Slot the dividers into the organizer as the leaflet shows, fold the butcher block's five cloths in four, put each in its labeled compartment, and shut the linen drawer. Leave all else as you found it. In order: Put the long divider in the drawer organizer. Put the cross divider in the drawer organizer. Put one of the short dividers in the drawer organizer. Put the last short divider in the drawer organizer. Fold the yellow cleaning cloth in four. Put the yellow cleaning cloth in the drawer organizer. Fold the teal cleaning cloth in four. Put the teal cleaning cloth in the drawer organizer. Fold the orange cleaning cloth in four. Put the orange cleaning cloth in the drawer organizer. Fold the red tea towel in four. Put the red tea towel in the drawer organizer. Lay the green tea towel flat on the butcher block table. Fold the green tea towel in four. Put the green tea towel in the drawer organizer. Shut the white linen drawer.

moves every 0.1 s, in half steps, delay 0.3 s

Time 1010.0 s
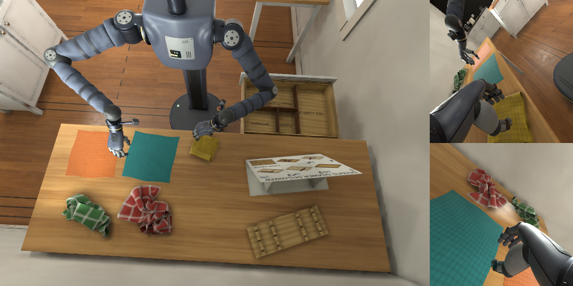C573 R390745319500600497486497401038t515520625i521573625m504574625r487574622l472576609e337673397 L490744339499599484600500495044t515483624i521424626m504423625r487423622l472421609e573720390

hold
R507500500500496500500t500499500i500501500m500501500r500501500l500501500 L500500500500502500500t500499500i500501500r500502500l500502500
R513500499500492500500 L498500499t500495500i500503500m500501500
R520498499500488500500i500501500 L497500501500502500500t500498500i500501499m500502500
R526498498500484500500 L497502501500504500500t500496500i500503500m500501500
R533498498501480498500 L494502501501506498500t500501500i500499500m500501500
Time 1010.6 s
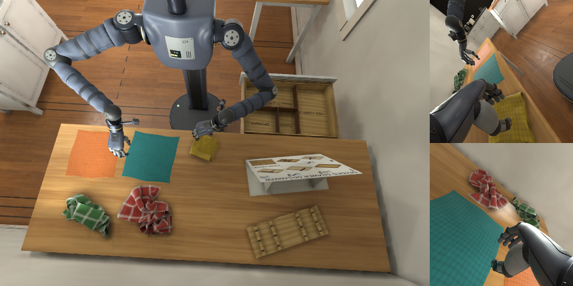C573 R391745319500600497488497401039t515520625i521573625m504574625r487574622l472576609e337673397 L490744339499599484600500494043t515482624i521425626m504423625r487424622l472422609e573720389

R538498497501476498500 L494502501503506499500
R544496496501474498500 L493502500503506499500i500499500
R548496496501470498500 L494500498500506500500
R551498496501468498500e513492477 L493500500500506500500
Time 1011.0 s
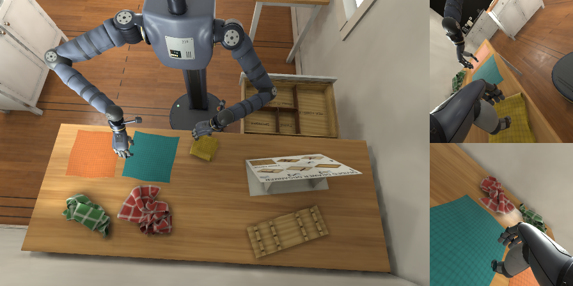C573 R397745319501600498501498400040t515519625i521574625m504575625r487575622l472576609e338673395 L489745339499599485600499491039t515480624i521426625m504425625r487425622l473423609e572720388

R553498497501466498500e520488470 L493502500503506499500
R554496495501466498500 L493504500503508499500
R554496495501466498500 L493502500501508498500
R554498495501468498500 L492502502501508498500
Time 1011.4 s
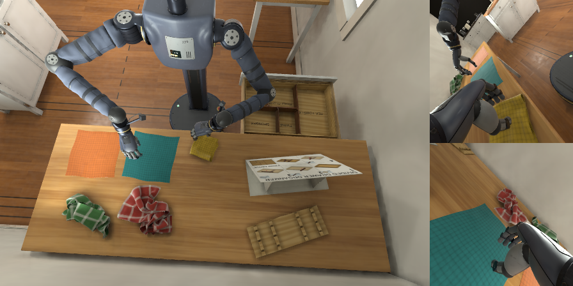C573 R408745318502600499523498403040t515519625i521574625m504575625r487575622l472576609e340672391 L488745339499599486599500487040t515481624i521426625m504425625r487425622l473423609e570721386

R554496495501468498500 L491502499501508498500
R553496497501466498500 L493502500503508499500
R554496495501466498500 L492502502503506499500
R555496496501466498500 L492502502502506501500
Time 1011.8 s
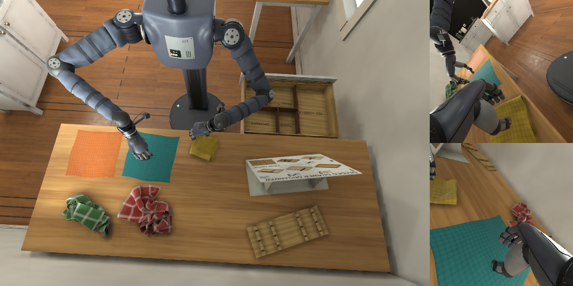C573 R419744317503600501546499411040t515519625i521574625m504575625r487575622l472576609e345670385 L486745339499599488598499481040t515481624i521426625m504425625r487425622l473423609e568720384

R555496496501466498500e533488465 L493502500500508500500
R557498497501468498500 L493502500501508498500
R563500496501468498500 L493504500501506498500
R575502500502470497500 L493506500503506499500
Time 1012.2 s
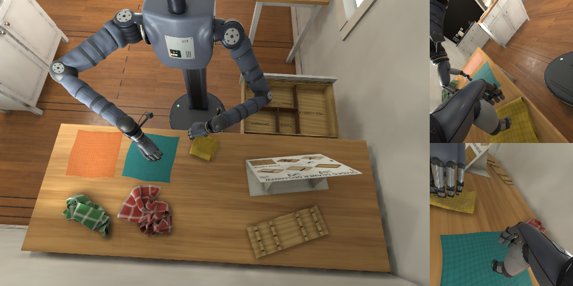C573 R433743316503600503570499428040t515519625i521574625m504575625r487575622l472576609e353668376 L484746339498599489597499475040t515481624i521426625m504425625r487425622l473423609e566721382

R586504505501472496500 L494508501503506499500
R593506505501474496500e561516459 L494508501
R595506506501474496500 L496508499500504500500
R588506506499476494500 L497508501500504500500
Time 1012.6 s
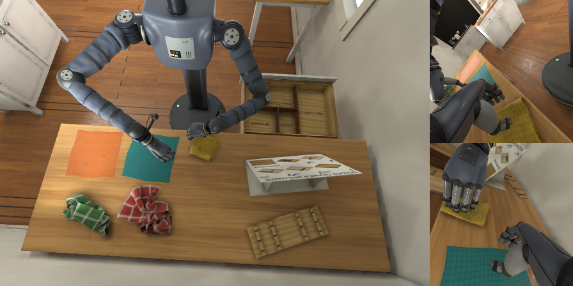C573 R446744316504600505582499443040t515519625i521574625m504575625r487575622l472576609e360670370 L483747339499600491596498471040t515481624i521426625m504425625r487425622l473423609e564721381

R576508505499480494500 L497510501500504500500
R558512503499484497500 L497512501
R542518502499488497500 L499512502
R526522501499494497500 L500510500
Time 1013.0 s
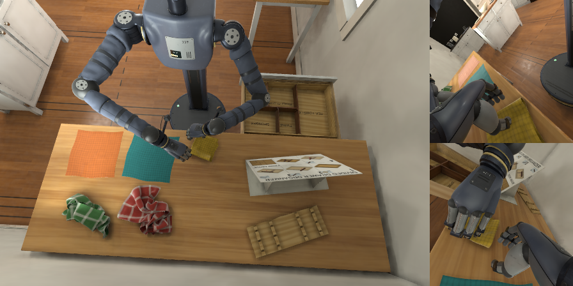C573 R465745317507600506591496460040t515519625i521574625m504575625r487575622l472576609e373674362 L482749339499600491595498468040t515481624i521426625m504425625r487425622l473423609e563722380

R513524502 L500508500
R504522501500498500500 L499506502
R502520501e508506498 L499504502
L500502500
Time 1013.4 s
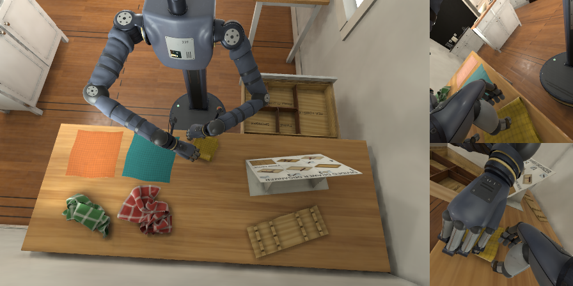C573 R474749317508600506594495466040t515519625i521574625m504575625r487575622l472576609e380680359 L482751339499600491594498467040t515481624i521426625m504425625r487425622l473423609e563723381

R498502499
hold
hold
R500508500 L500508500
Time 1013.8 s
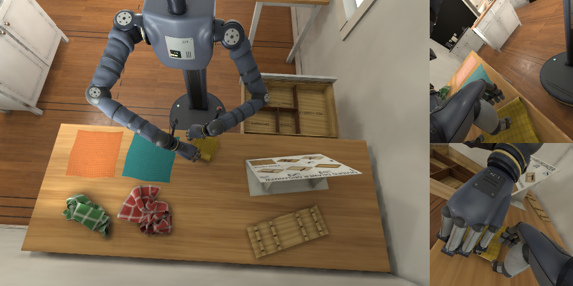C573 R474752317508600506594495467040t515519625i521574625m504575625r487575622l472576609e382682359 L482752339498600491594498467040t515481624i521426625m504425625r487425622l473423609e563723381

R502516501 L500516500
R502522504 L502522501
R502524504 L502524501
R501522503 L501522503
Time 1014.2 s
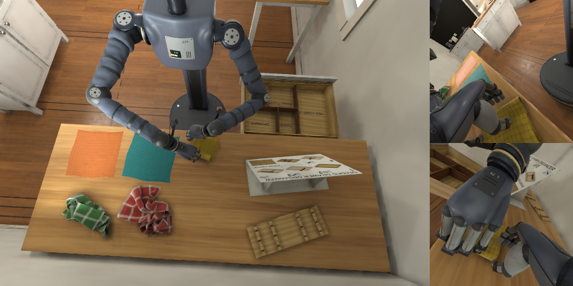C573 R474753317508600506594495467040t515519625i521574625m504575625r487575622l472576609e382682359 L482753339499600491595498467040t515481624i521426625m504425625r487425622l473423609e563723381

R502518501 L499518502
R502514501 L500514500
R502510501 L500510500
hold
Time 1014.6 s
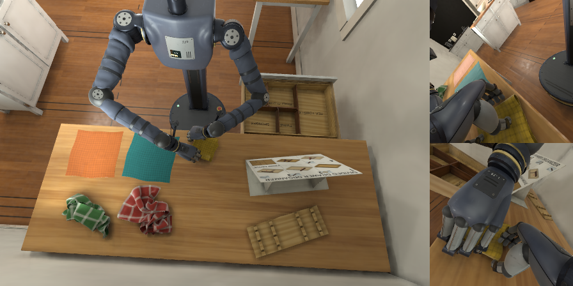C573 R474758318508600506594495467040t515519625i521574625m504575625r487575622l472576609e383685359 L482758340499600491594498467040t515481624i521426625m504425625r487425622l473423609e563724383

hold
R500502500
Lt500500501
Rt500505500i500496500m500496500r500496500l500496500 Lt500497500i500504500m500504500r500505500l500505500
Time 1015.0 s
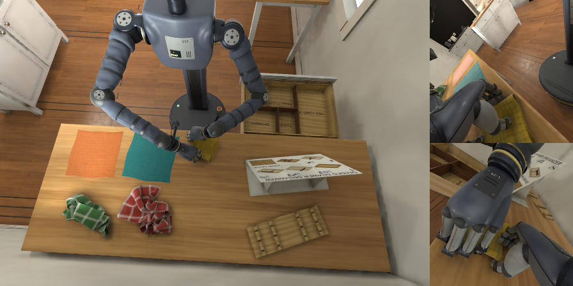C573 R474760318508600506594495467040t515519624i521574625m504575625r487575622l472576609e383686359 L482759340499600491594498467040t515481624i521426625m504425625r487425622l473423609e562725383

Rt500506500i500495500m500495500r500495500l500495500 Lt500496500i500505500l500506500
Ri500495500m500495500r500495500 Lt500495500i500505500m500504500r500505500l500506500
Rt500505500i500495500m500495500r500495500l500495500 Li500505500m500504500r500505500l500505500
Rt500505500i500495500m500495500r500495500l500495500 Lt501495500i500505500m500504500r500505500l500505500
Rt500505500i500494500m500495500r500495500l500495500 L500504500t501495500i500505500m500504500r500505500l500505500
Rt500505500i500494500m500495500r500495500l500494500 Lt501494500i500505500m500504500r500506500l500505500
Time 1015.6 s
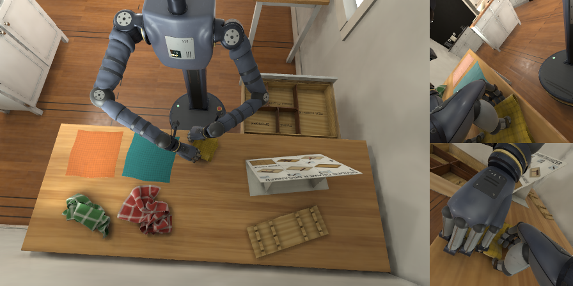C573 R474760318507600506594495467031t515524625i521570626m504570625r487569622l472572609e383686359 L482759340499600491595498467034t514479624i521431625m504429625r488431622l472429609e562725383

Rt500505500i500494500m500495500r500495500l501494500 Lt501494500i500505500m500504500r500506500l500505500
Rt500505500i500493500m500495500r500495500l501494500 Lt501493500i500505500m500504500r500506500l500505500
Rt500506500i500493500m500495500r500495500l500494500 Lt501493500i500506500m500504501r500506500l500504500
Rt500507499i500492499m500494500r500495500l500495500 Lt501492499i500506500m500504500r500506500l500504500
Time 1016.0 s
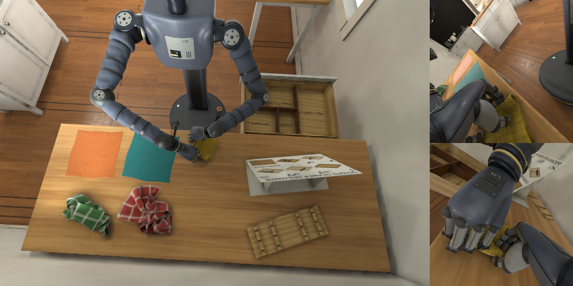C573 R474760318508600506594495467020t515528625i521564626m504564625r487563622l472565609e383686359 L482759340499600491595498467025t514476625i521437626m504434625r487437622l472436609e563725383

Rt499507499i500491499m500494500r500495500l500495500 Lt501492499i500506500m500505500r500506500l500504500
Rt499507500i500491499m500494500r500495500l500494500 Lt501492499i500507499m500506499r500506499l500504500
Rt499506500i500492499m500494500r500495500l500494500 Lt501497499i500507499m500505500r500507499l500505500
Rt499507499i499496498m500493499r500495500l500494500 Li500507498m500505500r500507499l500505500
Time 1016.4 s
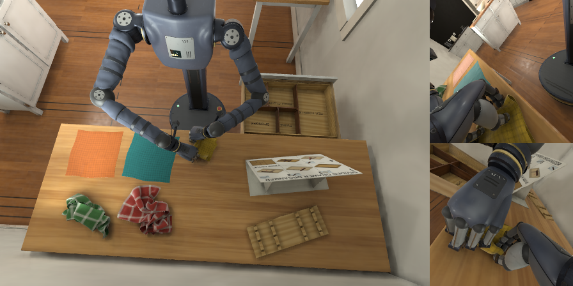C573 R475759318508599506594495467010t516533625i521558626m504558626r487557622l472558609e383686359 L482759340499600490594498467016t514472625i521443626m504439625r487444622l472441609e563725383

Rt499510499m500493499r500495500 Li500506499m500504501l500505500
Rt499507498i499495498m500498499r500495500 Li500505499m500505500l500505500
Rt500512497i500492498m500498499 Lm500505500
R498506499t500516494i499489496m501497498 Lm500506499
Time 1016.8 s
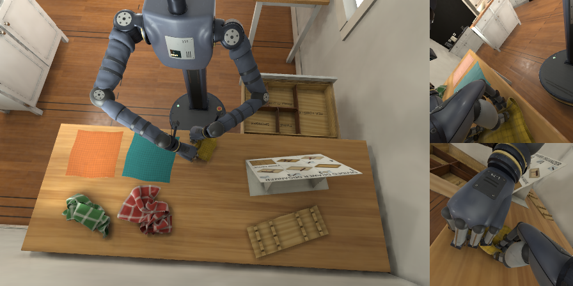C573 R475759318508599506594495467001t516536626i521553626m504552626r487551622l472551610e383686359 L482759340498600490594498467008t514470624i521449625m504446625r487451622l472447609e563725383

Rt500517494i499489496 Lt501494499i499503499m500502499
Rt500516495 Lt501489498i499505498m500502498
Lt501486497i499506498m500503498
hold
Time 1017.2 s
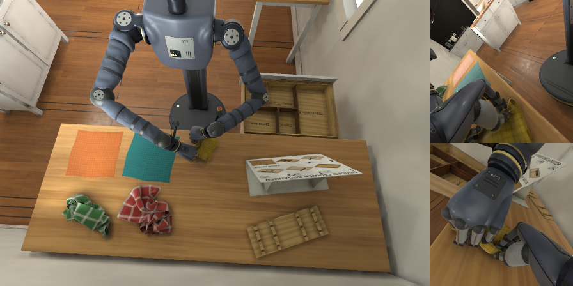C573 R474759318508599506594495467000t516537626i521554627m504551626r487547622l472549610e383686359 L481759340498600490594498467005t514471624i522451625m504450626r487452622l472451609e562725383

Li499507497
Rm500496498 Lt502488497
hold
Lt502487497i499506498
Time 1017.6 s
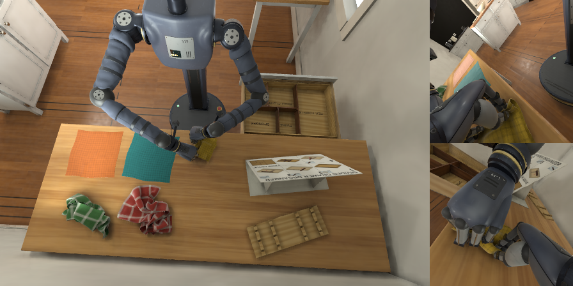C573 R474759318508599506594495467000t516537626i522554627m504551626r487547622l472549610e383686359 L481759340498600490594499467003t514468624i521452625m504450626r487452622l472451609e562725383

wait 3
R501496498t500519493i498486495m500495498 L506496499t502484496i499508497m501505498
R505486496t501520493 L508486498t502483495i499509497
R508474496 L509476497
R511464498 L511466498m500505497
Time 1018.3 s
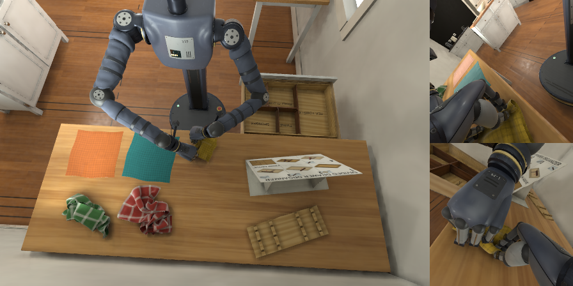C573 R474759318508599506594495467000t516537626i522554627m504551626r487547622l472549610e383686359 L482759340498600491594498467002t514468625i521452625m504450626r487452622l472451609e562725383

R513456499500498500500e504472493 L510456499500496500500t502483495
R513450499500494500500i500487495e504468493 L509448501500494500500
R513446499500490500500 L507444500500492500500
R513442499500488500500 L504444501501488498500m501505498
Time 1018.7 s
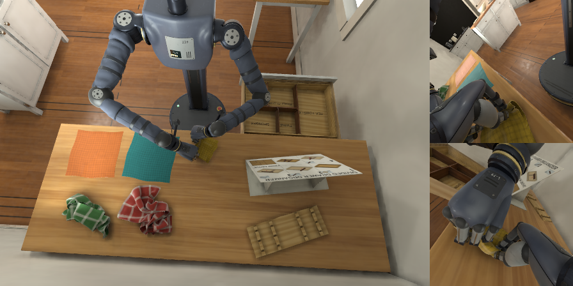C573 R477752317508599507594495468000t515537626i520552626m504551626r487547622l472549610e384682358 L484752339499600491595498468001t514467625i520452625m504450626r487452622l472451609e565722382

R513440499500486500500 L501442503501486498500
R512442501500484500500 L499442504500484500500
R512446503500482500500 L498446506502482501500
R511450502500484500500 L497450505502484501500
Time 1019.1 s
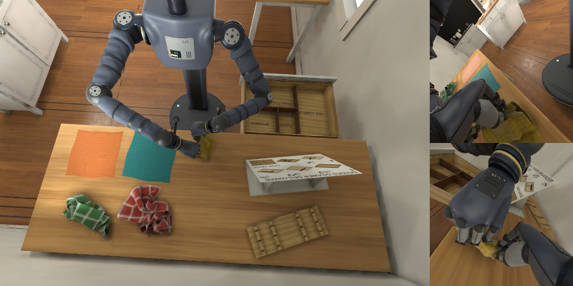C573 R479741317507600507597495474000t516538626i522552626m504551626r487547622l472549610e385678357 L485741339500600491597498475001t514467625i520452625m504450626r487453622l472451609e566719380

R509458501500486500500 L496458502500486500500
R507464500500488500500e509482497 L496464502500488500500
R506470502500490500500 L498472503500490500500
R504476501500492500500 L499476502500494500500
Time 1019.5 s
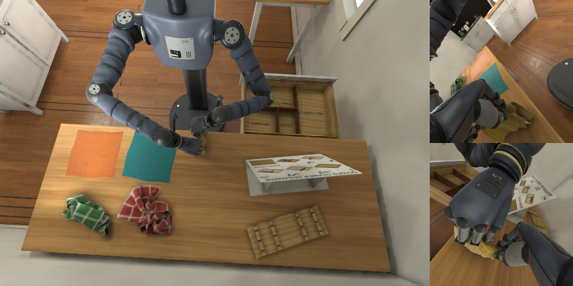C573 R481730317506600507599495486000t516538626i522552626m504551626r487547622l472549610e387675356 L485730340500600491599499486001t514467625i520452625m504450626r487453622l472451609e567716378

R503488502 L499488502500496500500
hold
hold
L500500500
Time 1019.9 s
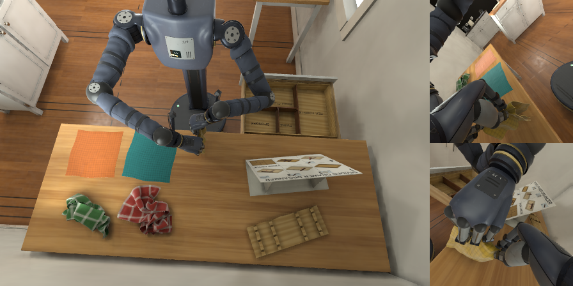C573 R483724318506600508600495493000t516538626i522552626m504551626r487547622l472549610e389672355 L484724341501600491600498493001t514467625i520452625m504450626r487453622l472451609e566714375

hold
hold
hold
hold
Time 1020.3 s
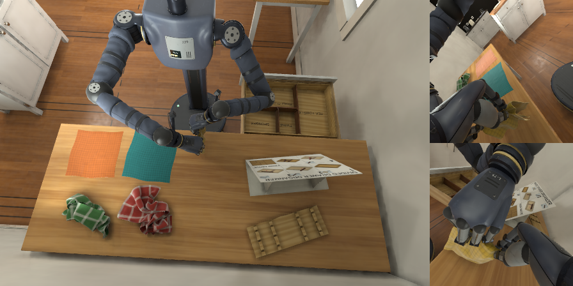C573 R483724318506600508600495493000t516538626i522552626m504551626r487547622l472549610e389672355 L484724341501600491600498493001t514467625i520452625m504450626r487453622l472451609e566714375

hold
hold
hold
hold
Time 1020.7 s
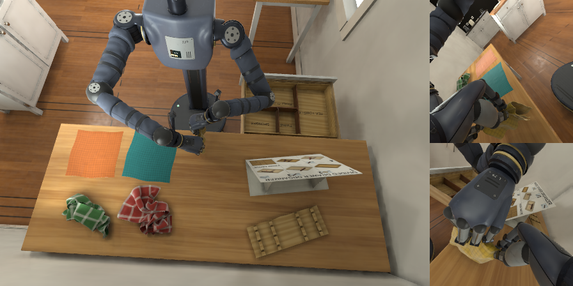C573 R483724318506600508600495493000t516538626i522552626m504551626r487547622l472549610e389672355 L484724341501600491600498493001t514467625i520452625m504450626r487453622l472451609e566714375

hold
hold
hold
hold
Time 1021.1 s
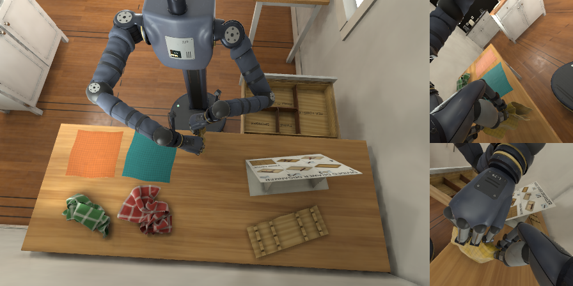C573 R483724318506600508600495493000t516538626i522552626m504551626r487547622l472549610e389672355 L484724341501600491600498493001t514467625i520452625m504450626r487453622l472451609e566714375

hold
hold
hold
hold
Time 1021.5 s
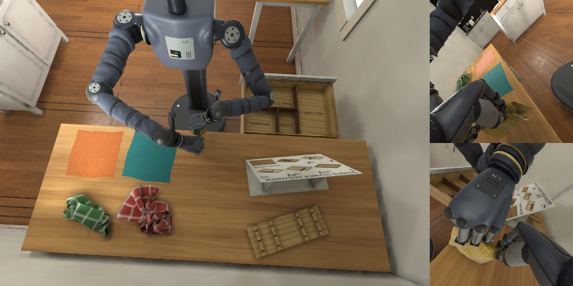C573 R483724318506600508600495493000t516538626i522552626m504551626r487547622l472549610e389672355 L484724341501600491600498493001t514467625i520452625m504450626r487453622l472451609e566714375

hold
hold
hold
hold
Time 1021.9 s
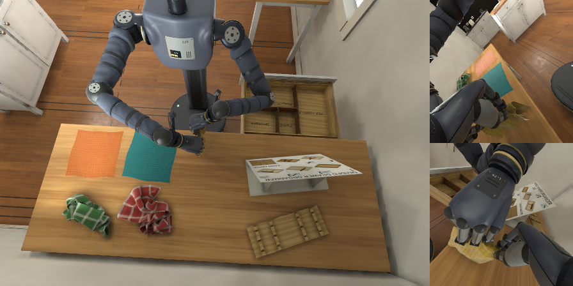C573 R483724318506600508600495493000t516538626i522552626m504551626r487547622l472549610e389672355 L484724341501600491600498493001t514467625i520452625m504450626r487453622l472451609e566714375

hold
hold
hold
hold
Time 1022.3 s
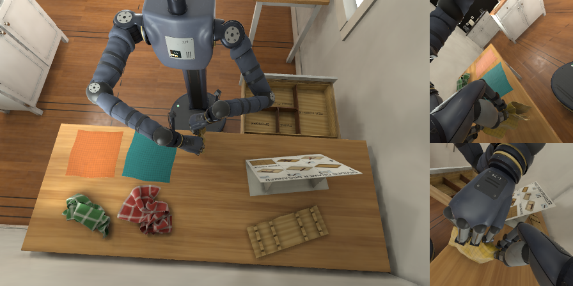C573 R483724318506600508600495493000t516538626i522552626m504551626r487547622l472549610e389672355 L484724341501600491600498493001t514467625i520452625m504450626r487453622l472451609e566714375

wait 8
B500500503
B501500508
B503500515
B504500522
B505500529
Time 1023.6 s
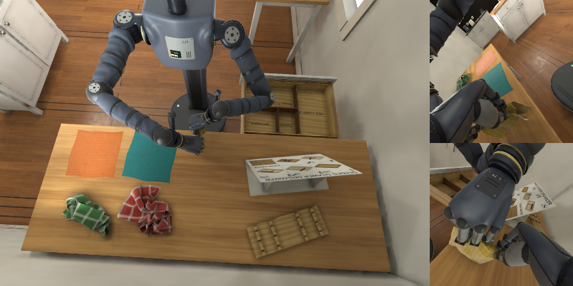C573 R483724318506600508600495493000t516538626i522552626m504551626r487547622l472549610e389672355 L484724341501600491600498494001t514467625i520452625m504450626r487453622l472451609e566714376

B506500536
B507500542
R502500501 L502500501 B508500547
B509500553
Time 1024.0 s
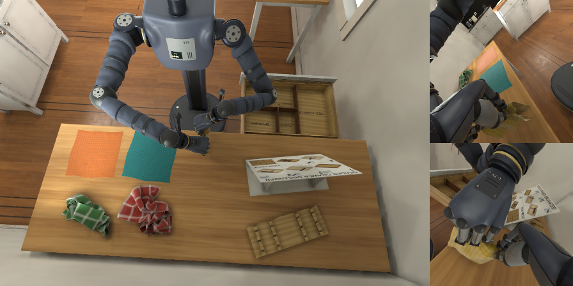C573 R491724317505600508600495499000t516538626i522552626m504551626r487547622l472549610e395672349 L491724341502600491600498500001t513467625i520452625m504450626r487453622l472451609e571714380

R503500499 B509501558
L502500501 B510501563
B511501567
L502498501 B512501572
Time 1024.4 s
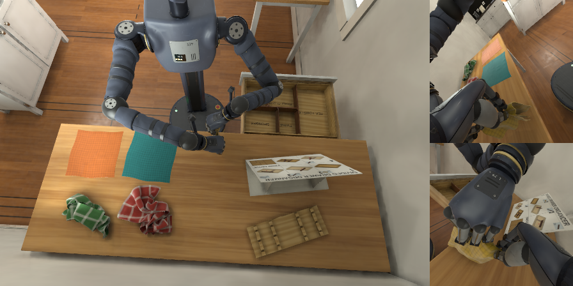C573 R508724319504600509599495513000t517538626i522552626m504551626r487547622l472549610e409672337 L505724342503600492599498513001t513467625i520452625m504450626r487453622l472451609e579714392

B513501575
B514501578
B514501581
B514501583
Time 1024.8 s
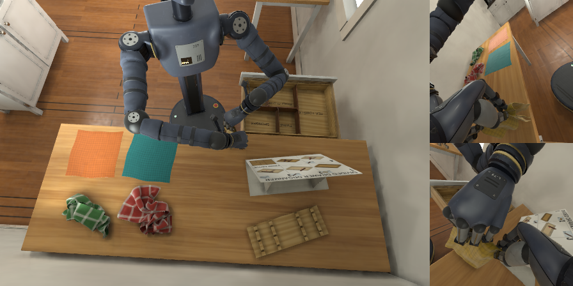C573 R537724326502600510594495535000t517538626i522552626m504551626r487547622l472549610e440672320 L529724348505600493593498535001t513467625i520453625m504450626r487453622l472451609e590714416

R501498503 L501500503 B514501585
B514501586
B514501586
B514501586
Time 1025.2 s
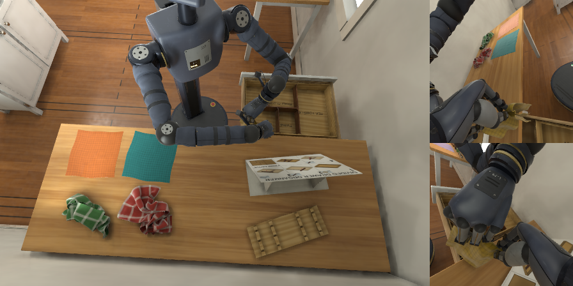C573 R565724340500600510582495556000t517538626i522552626m504551626r487547622l472549610e473672311 L552724360506600494582498557001t513467625i520453625m504450626r487453622l472451609e595714441

B514502585
B514502584
B514501582
B514501579
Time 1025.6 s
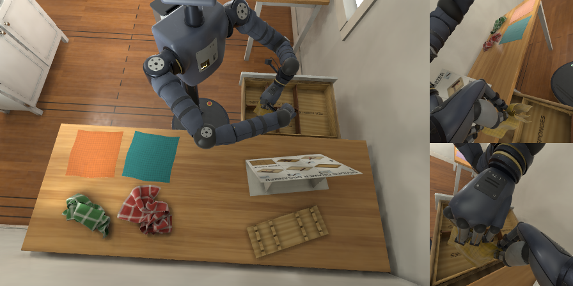C573 R587724360497600509568495573000t517538626i522552626m504551626r487547622l472549610e499672310 L570724376507600495567498574001t513467625i520453625m504450626r487453622l472451609e594714462

B513501577
B512501574
B511501570
B511501566
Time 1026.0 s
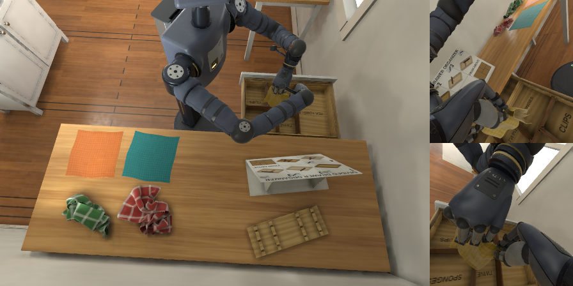C573 R607724389495600508545495589000t517538626i522552626m504551626r487547622l472549610e540672319 L586724400508600498545499589001t512467625i520453624m504450626r487453622l472451609e585714492

B510501562
L499500497 B510501556
B509501550
R499500497 B507501545
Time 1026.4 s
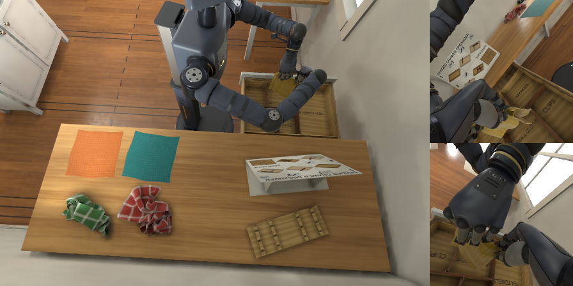C573 R616724415493600507526495596000t517538626i522552626m504551626r487547622l472549610e564672331 L594724421509600499525499597001t512467625i520453624m504450626r487453622l472451609e574714509

B506501539
B505501533
L498498499 B504501526
R499500497 B503501519
